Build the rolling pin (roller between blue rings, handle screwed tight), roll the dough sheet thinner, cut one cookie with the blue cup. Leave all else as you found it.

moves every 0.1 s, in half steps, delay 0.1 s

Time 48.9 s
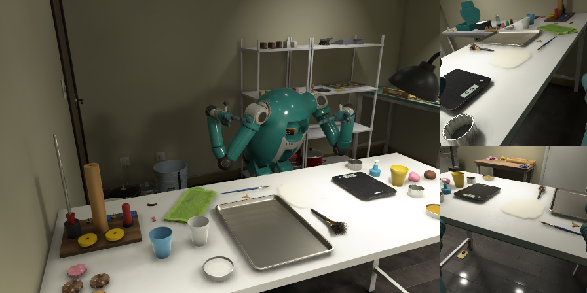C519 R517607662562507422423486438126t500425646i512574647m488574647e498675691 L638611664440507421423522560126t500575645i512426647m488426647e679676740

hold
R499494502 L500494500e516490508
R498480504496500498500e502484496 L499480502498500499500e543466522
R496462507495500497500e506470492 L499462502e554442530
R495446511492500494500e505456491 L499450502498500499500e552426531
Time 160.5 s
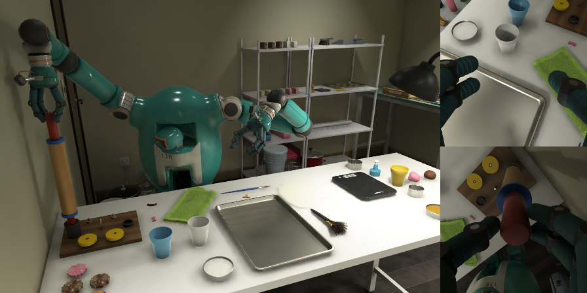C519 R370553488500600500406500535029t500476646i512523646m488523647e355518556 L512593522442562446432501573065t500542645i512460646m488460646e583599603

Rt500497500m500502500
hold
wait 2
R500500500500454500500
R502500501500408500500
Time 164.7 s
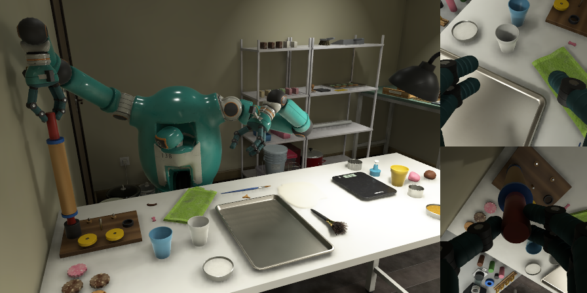C519 R369552487500600500550500587017t500483645i512517646m488518646e350527551 L512593522442562446432501573065t500542645i512460646m488460646e583599603

R497506501500586500500
R497506501500606500500
R497506501500612500500e499490506
R497506501500612500500
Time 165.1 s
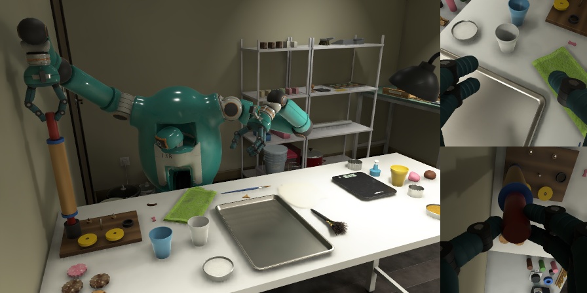C519 R368552488500600500598500521017t500483645i512517646m488518646e350525552 L512593522442562446432501573065t500542645i512460646m488460646e583599603

R499506502500610500500
R500506500500610500500e500492504
R500506500502612501500
R500506500502612501500e504490506
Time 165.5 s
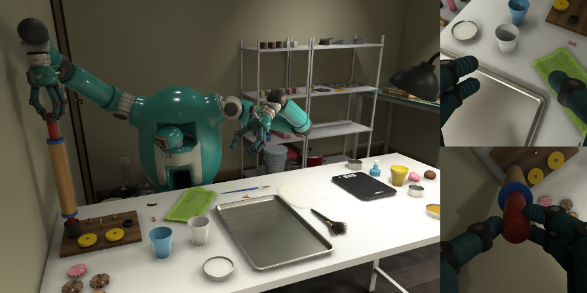C519 R369552488500600500582500442017t500483645i512517646m488518646e350524553 L512594522442562446432501573065t500542645i512460646m488460646e583599603

R500506500500610500500
R500506500499610502500
R502506501500610500500e505490507 Le502500501
R502506501500610500500
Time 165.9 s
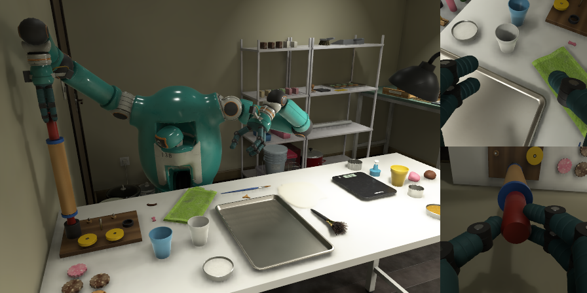C519 R369552488500600500514500401017t500483645i512517646m488518646e351521555 L512594522442562446432501573065t500542645i512460646m488460646e583599603

R500504500500612500500
R501504498500612500500e509488505
R501506498500612500500
R501504498500612500500
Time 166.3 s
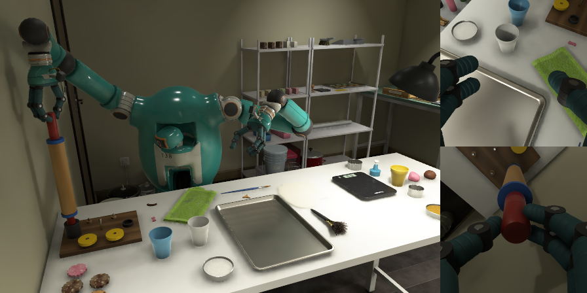C519 R370552488500600500435500424017t500483645i512517646m488518647e353519556 L512593522442562446432501573065t500542645i512460646m488460646e583599603

R502504496500610500500e512490504
R500504496500610500500
R499504497500612500500
R499506497499612502500
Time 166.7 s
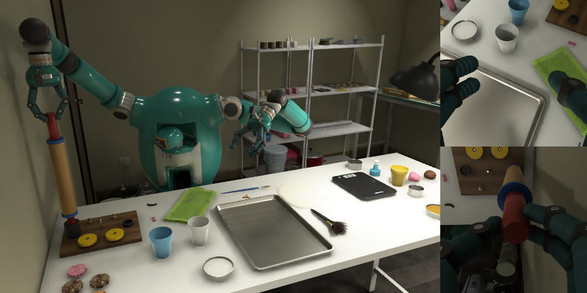C519 R370552488500600500401500486017t500483645i512517646m488518647e355517557 L512594522442562446432501573065t500542645i512460646m488460646e583599603

R499506497499604502500t500512496i500492498m500490497
R499504497500564500500t500504499i500497499m500497499
R499504497500524500500t500499500i500501500m500501500
Rt500498500i500502500m500502500
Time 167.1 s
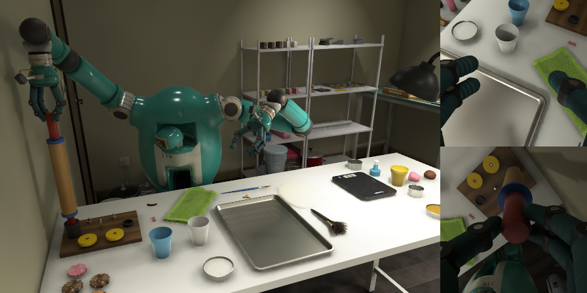C519 R370552488500600500406500534019t500482645i512517646m488519647e356517557 L512594522442562446432501573065t500542645i512460646m488460646e583599603

Rt500497500i500503500m500503500
Rt500496500i500504500m500504500
Rt500494500i500506500m500505500
hold
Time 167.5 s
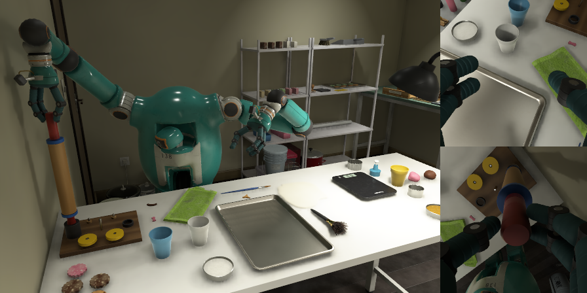C519 R370553487500600500406500535027t500477645i512521646m488523647e356517557 L512594522442562446432501573065t500542645i512460646m488460646e583599603

Rt500497500i500503500m500502500
R500502500
hold
hold
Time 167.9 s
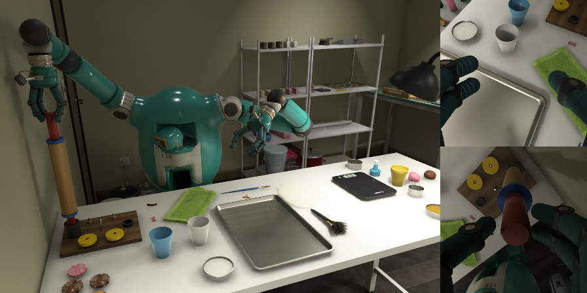C519 R370553488500600500406500535033t500474645i512524646m488525647e356517557 L512593522442562446432501573065t500542645i512460646m488460646e583599603

hold
R500478500 L484502483
R503456499500498500500 L467502463499502502500
R507456490496494498500 L450504448498506504500
R512468481492490498500 L436506441498506504500e477500421
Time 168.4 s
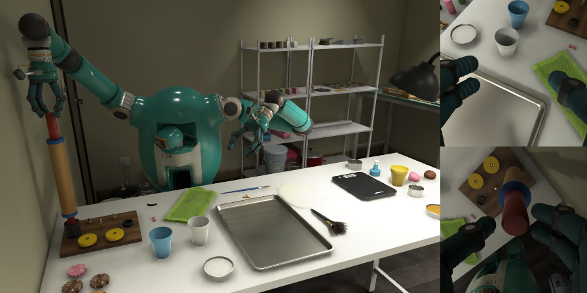C519 R370546487500600499406500534033t500474645i512524646m488525647e360516555 L507594517441561447433500574065t500542645i512460646m488460646e582596595

R518480469486484497500 L422506442496504503500e468510409
R527492460480478495500 L410504448496504503500
R530502455479474494500 L405506456498504504500
R533492456474472494500 L402502464495504504500
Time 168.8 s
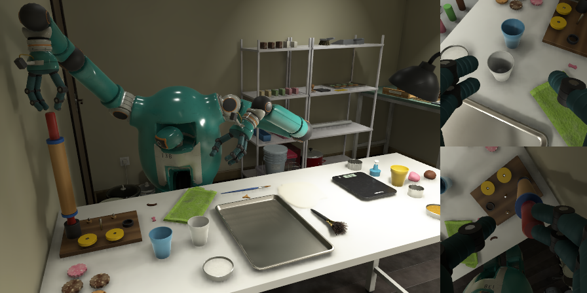C519 R375543480504599488402507520033t500474645i512524646m488525647e362517553 L489595504438559448436500577065t500542645i512460646m488460646e574598574

R535494457474474494500 L400504472497504505500
R536494460476474494500 L397504477498504504500
R538490461477474493500 L397504481498504504500
R540488462477472493500 L396504483498504504500
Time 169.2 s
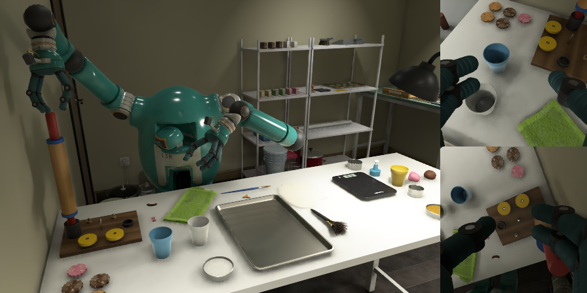C519 R383541470513595471401513498033t500474645i512524646m488525647e362518552 L467596498435556449439500579065t500542645i512460646m488460646e559601557

R540486464476472494500 L396504488497504501500
R541484467474474494500e497500501 L396502492497504501500
R542484470475474492500e496500503 L397502495498502504500
R546482472477474493500 L396504497498502504500
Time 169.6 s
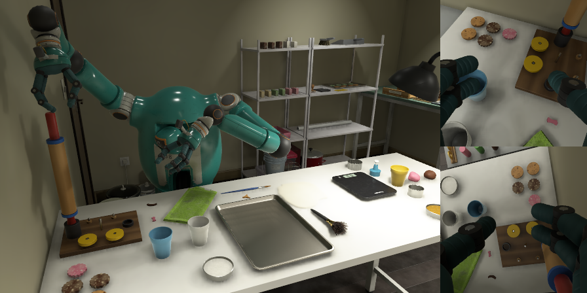C519 R392538462525587458404515475033t500474645i512524646m488525647e362518552 L444597495432554450441500581065t500542645i512460646m488460646e542603545

R547480474476474494500 L397502499e413506465
R548482477476474494500 L397504499499504502500
R548476482477472493500 L396504501
R547476483477472493500 L397502504496502503500
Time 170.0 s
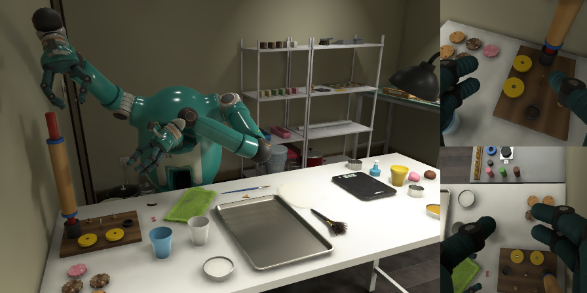C519 R403533456538578449412512454033t500474645i512524646m488525647e363520550 L421597495430553451443500582065t500542645i512460646m488460646e522602538

R548476486477474493500 L396502506498502504500
R549474491477474493500 L398502506499502502500
R547476492476476494500 L402502508499502502500
R541478494479478494500 L410502508499502502500e421496500
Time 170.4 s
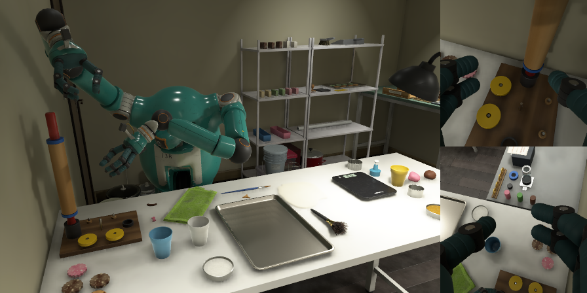C519 R414527454552566446424506435033t500474645i512524646m488525647e363522548 L398598496429551452444500583065t500542645i512460646m488460646e503600535

R534482495483482494500 L429502507499502502500
R525488495488486496500 L448502505497502501500
R514492498494492499500 L472500502
hold
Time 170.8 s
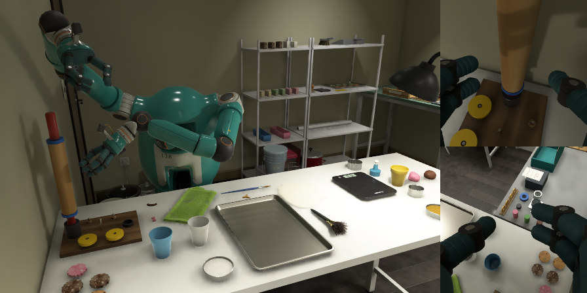C519 R421523453561558446433500426033t500474645i512524646m488525647e363524546 L383598497428550452445500584065t500542645i512460646m488460646e493599535

hold
hold
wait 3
R498502499
hold
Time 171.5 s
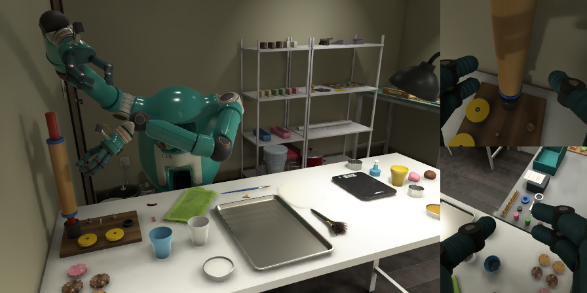C519 R421523453561558446433500425033t500474645i512524646m488525647e363524546 L383598497428550452445500584065t500542645i512460646m488460646e493599535

hold
hold
L484512487
L468526475
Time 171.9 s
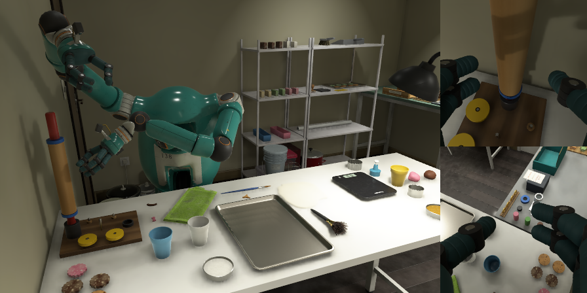C519 R421523453561558446433500425033t500474645i512524646m488525647e363524546 L381600495428550452445500584065t500542645i512460646m488460646e492599535

L459532470
L456532471
L462528474
L469524477
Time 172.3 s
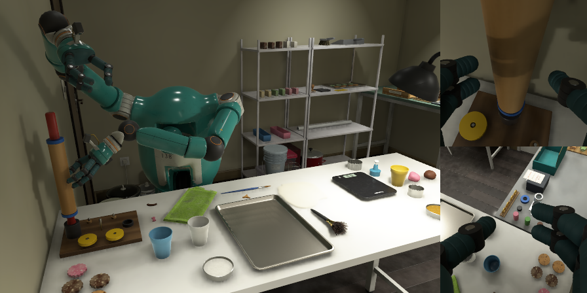C519 R421523453561558446433500426033t500474645i512524646m488525647e363524546 L373606490428550453445500584065t500542645i512460646m488460646e484599537

L482514486501500503500
hold
L501500498500500500500
Lt500496500i500504500m500504500
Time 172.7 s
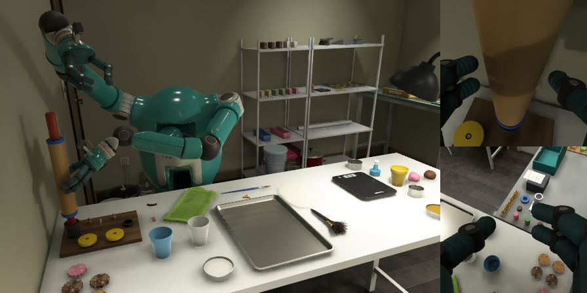C519 R421523453561558446433500425033t500474645i512524646m488525647e363524546 L371607488427550453445499584065t500542645i512460646m488460646e481599538

Lt500488500i500512500m500512500
R500500500 Lt500488500i500512500m500512500
Lt500488500i500512500m500512500
Lt500498500i500502500m500502500
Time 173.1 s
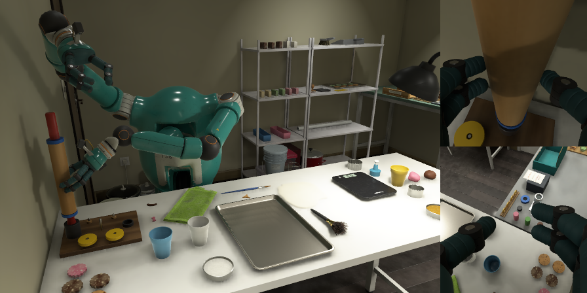C519 R421523453561558446433500425033t500474645i512524646m488525647e363524546 L371607488427550453445500584043t500531646i512471647m488470647e481598538

Lt500490497i500508498m500508498
Lt500480493i500514496m500515496
Lt500473490i500520494m500521494
Lt500475491
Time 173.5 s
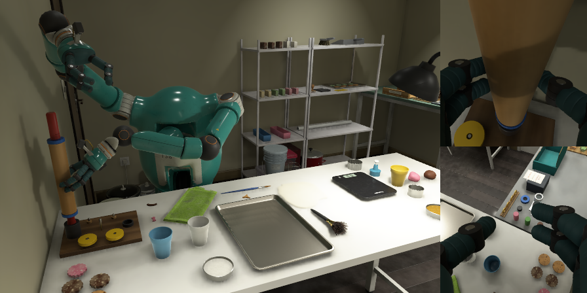C519 R421523453561558446433500425033t500474645i512524646m488525647e363524546 L371607488427550453445500584038t500527645i512473646m488472646e481598538

Lt500474491i500520494m500522494
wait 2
L500482500t500475491
L500462500
L499450502
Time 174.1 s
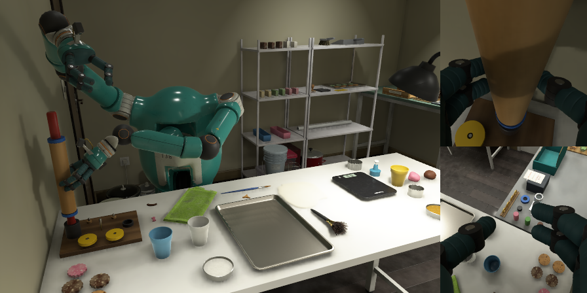C519 R421523452561558446433500425033t500474645i512524646m488525647e363524546 L371604488428550453445500584038t500527645i512473646m488472646e481596537

L499450502
L502450501
L500448500
L500442500e489470499
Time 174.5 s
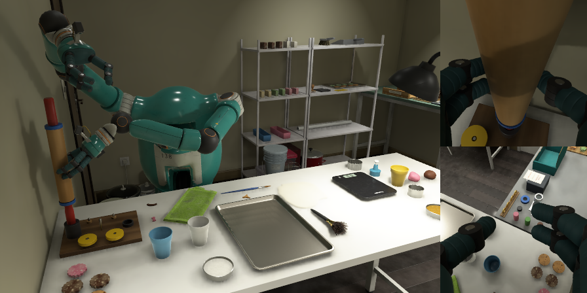C519 R421523453561558446433500425033t500474645i512524646m488525647e363524546 L371593488427550453445500584038t500527645i512473646m488472646e480589536

L502436501
L501438503
L502452501
L500472500
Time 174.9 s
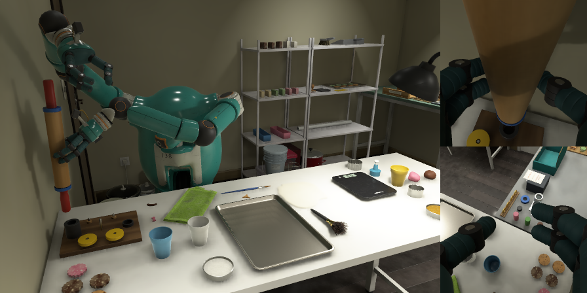C519 R421523453561558446433500425033t500474645i512524646m488525647e363524546 L371581488427550453445500584038t500527645i512473646m488472647e478582536

L500488500
hold
hold
hold
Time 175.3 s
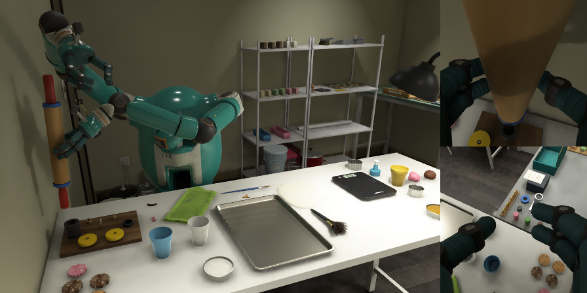C519 R421523452561558446433500425033t500474645i512524646m488525647e363524546 L371580488427550453445500584038t500527645i512473646m488472647e478581536

B500501504
B500502511
B500503519
B500504527
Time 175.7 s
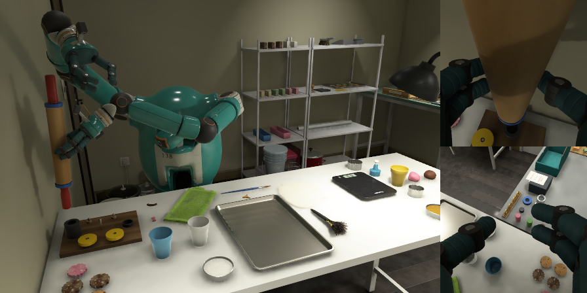C519 R427523452563558447436500423033t500474645i512524646m488525647e366524544 L375580486429550450443500582038t500527645i512473646m488472647e481581537

B500506534
B499508541
B499509548
B499509554
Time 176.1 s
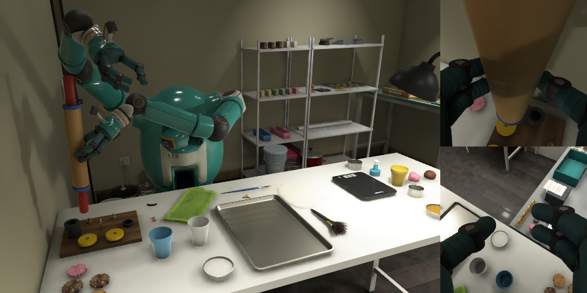C519 R451523451569558456446500416033t500474645i512524646m488525647e379524535 L395580478436550442433500574038t500527645i512473646m488472647e494581542

B499510560
Lm500523493 B499511565
B499512569
B499513573
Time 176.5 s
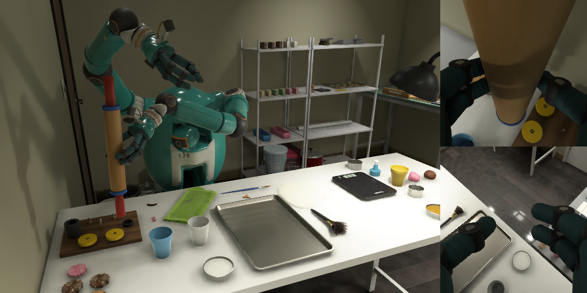C519 R494523458577558472466500406033t500474645i512524646m488525647e402524525 L434580472450550429418500557038t500527645i512473646m488472647e513581554

L501498503 B499514577
B498514579
B498514580
B498514581
